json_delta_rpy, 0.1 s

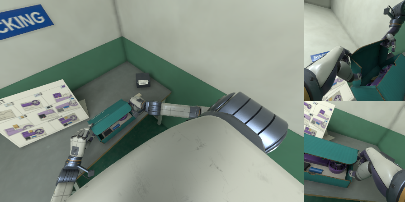R 470 -139 907, 28 35 -89, 96 -4 29, 14, tips 15 26 124, 15 67 125, 6 44 74, -10 41 66, -22 39 59. L 459 108 936, 64 -67 -39, -23 32 -92, 36, tips 16 -12 124, 15 -83 126, 7 -44 74, -10 -40 66, -21 -39 59. Base. Camera 107 -42 1517, 45 -33 -83, -60 -80 0

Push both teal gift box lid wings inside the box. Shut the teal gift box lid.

{"right": {"position": {"x": -2.1, "y": -5.9, "z": 1.0}, "grip": 0.14}, "left": {"position": {"x": -4.0, "y": 0.9, "z": -7.0}, "rotation": {"roll": 0.3, "pitch": -2.8, "yaw": -0.7}, "grip": 0.35}}
